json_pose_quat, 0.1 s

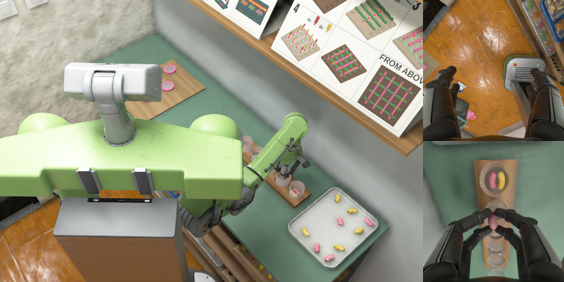R 355 -453 82, 0 0 -100, -65 76 0, 4, tips 19 -10 146, 18 10 146, -18 10 146, -18 -10 146. L 316 369 66, 0 0 -100, 0 -100 0, 126, tips 18 74 147, 18 -74 147, -18 -74 147, -18 74 147. Base. Camera -518 -216 1333, 63 3 -78, 2 -100 -1
{"right": {"position": [0.355, -0.453, 0.082], "rotation": [0.001, 0.345, -0.938, 0.001], "gripper": 0.004, "thumb": [0.019, -0.010, 0.146], "index": [0.018, 0.010, 0.146], "middle": [-0.018, 0.010, 0.146], "ring": [-0.018, -0.010, 0.146]}, "left": {"position": [0.316, 0.369, 0.066], "rotation": [0.001, -1.000, 0.000, 0.001], "gripper": 0.126, "thumb": [0.018, 0.074, 0.147], "index": [0.018, -0.074, 0.147], "middle": [-0.018, -0.074, 0.147], "ring": [-0.018, 0.074, 0.147]}, "base": [0.000, 0.000, 0.000]}

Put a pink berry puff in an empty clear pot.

{"right": {"position": [0.356, -0.453, 0.078], "rotation": [-0.001, 0.344, -0.939, 0.002], "gripper": 0.000, "thumb": [0.019, -0.003, 0.142], "index": [0.018, 0.000, 0.142], "middle": [-0.018, -0.002, 0.141], "ring": [-0.018, 0.001, 0.141]}, "left": {"position": [0.316, 0.369, 0.067]}}
